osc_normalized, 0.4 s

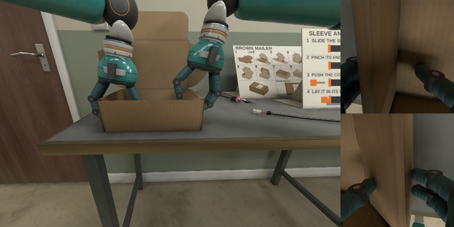R 500 -88 856, 1 23 -97, -3 -97 -23, 42, tips 0 -35 145, 12 24 147, -12 26 146. L 501 117 825, 1 18 -98, -3 -98 -18, 43, tips 0 31 145, 12 -29 146, -12 -30 146. Base. Head -4 20. Camera 187 -6 942, 94 -6 -34, -7 -100 0

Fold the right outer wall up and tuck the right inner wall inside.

[0.002, -0.017, -0.023, -0.140, 0.007, 0.000, 0.41, 0.000, 0.000, 0.000, 0.000, 0.006, 0.000, 0.000, -0.037, 0.000, 0.000, 0.000, 0.000, 0.000, 0.000, 0.000, 0.18, 0.000, 0.000, 0.000, 0.000, 0.000, 0.000, 0.000, 0.000, 0.000, 0.000, 0.000, 0.000, 0.000, 0.000]
